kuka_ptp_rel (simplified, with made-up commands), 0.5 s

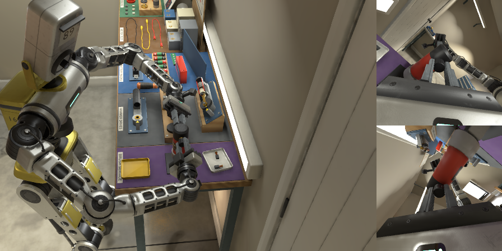R joints 65 23 -74 60 -21 73 40, 488 27 165, -31 95 0, -68 -22 -69, 25. L joints 41 63 -58 105 -12 36 -63, 457 125 166, 31 -95 0, -73 -23 64, 25. Torso joints 427. Base. Camera 646 -914 1144, -11 72 -68, 98 19 4

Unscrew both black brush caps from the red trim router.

R: PTP_REL {A1 -5.06, A2 -2.04, A3 10.95, A4 -0.19, A5 -10.21, A6 2.59, A7 -49.25}
R: GRIP(0.0)
L: PTP_REL {A1 9.27, A2 2.05, A3 -11.77, A4 0.29, A5 9.60, A6 -0.88, A7 46.32}
L: GRIP(0.0)
